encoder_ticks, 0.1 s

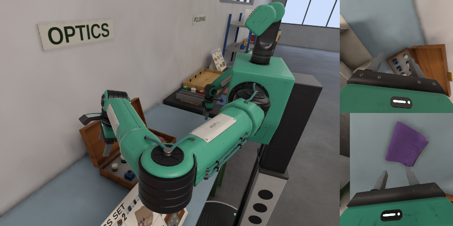R joints 79 97 -126 128 -121 51 17, 273 -458 94, 3 5 -100, -39 92 4, 53. L joints 96 71 -97 119 -103 75 -86, 550 364 333, 31 0 -95, 68 -70 22, 74. Torso joints 775. Base. Camera 142 883 829, 25 -84 -48, -95 -32 6
2948,3155,612,3505,673,2623,2246,53,3136,2860,942,3396,878,2903,1075,74,775,0,0,2048

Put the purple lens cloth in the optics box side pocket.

2902,3164,625,3510,639,2604,2358,56,3135,2860,942,3396,877,2902,1075,74,776,0,0,2048
